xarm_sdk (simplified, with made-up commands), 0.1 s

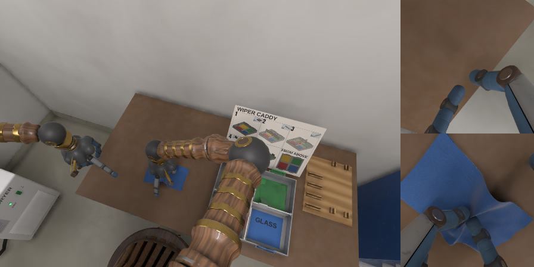R 531 15 36, 0 0 -100, -2 100 0, 0, tips 0 -9 179, 118 0 176, 0 10 179, -117 0 177. L 455 323 167, 8 -2 -100, -96 27 -9, 16, tips 0 18 179, 146 0 158, 0 -18 179, -146 0 157. Base. Camera 257 -259 1090, 45 15 -88, 31 -95 0
right.set_servo_cartesian([530.8, 15.3, 35.8, 179.9, 0.1, -178.7])
right.set_gripper_position(0)
right.move_thumb(0.0, -8.8, 179.1)
right.move_index(118.0, 0.0, 175.9)
right.move_middle(0.2, 10.1, 178.8)
right.move_ring(-117.1, 0.0, 176.5)
left.set_servo_cartesian([454.8, 322.5, 167.3, -175.0, 0.2, -105.9])
left.set_gripper_position(72)
left.move_thumb(0.0, 17.7, 178.6)
left.move_index(145.7, -0.1, 157.6)
left.move_middle(0.0, -18.4, 178.6)
left.move_ring(-146.0, 0.0, 157.3)
base.move(0.0, 0.0, 0.0)

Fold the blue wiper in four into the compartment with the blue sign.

right.set_servo_cartesian([530.9, 15.1, 45.0, 180.0, 0.0, -178.7])
right.move_thumb(0.0, 21.4, 157.0)
right.move_index(115.5, 0.0, 177.1)
right.move_middle(0.2, -31.8, 144.2)
right.move_ring(-115.8, 0.0, 177.2)
left.set_servo_cartesian([454.9, 322.6, 167.0, -175.0, 0.2, -105.9])
left.set_gripper_position(71)
left.move_thumb(0.0, 17.9, 179.0)
left.move_index(145.7, -0.1, 157.5)
left.move_middle(-0.3, -18.3, 178.6)
left.move_ring(-145.6, 0.0, 157.5)
base.move(0.0, -0.1, 0.0)
